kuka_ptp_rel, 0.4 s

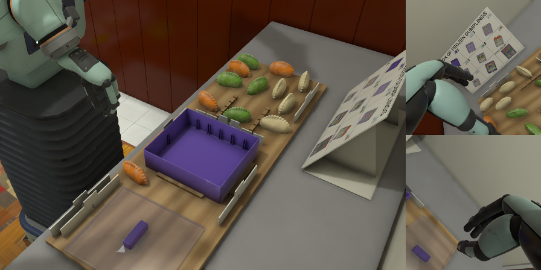R joints 91 83 -53 111 114 -101 82, 505 -270 376, -1 0 -100, 100 0 -1, 14, tips 13 26 104, 18 53 106, 3 53 105. L joints 82 92 -39 112 122 -106 76, 472 318 404, -1 0 -100, -100 0 1, 81, tips 13 10 103, 18 -89 104, 3 -90 105. Torso joints 245. Base. Camera 934 -688 842, -35 64 -68, 88 48 1

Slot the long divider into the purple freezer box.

R: PTP_REL {A1 0.42, A2 0.31, A3 -0.06, A4 0.89, A5 0.22, A6 -0.48, A7 0.77}
R: GRIP(13.9)
L: PTP_REL {A1 -0.40, A2 1.00, A3 0.41, A4 0.61, A5 0.32, A6 0.60, A7 -0.32}
SET_base({forward 44.0, left -29.8, turn_left -3.51})
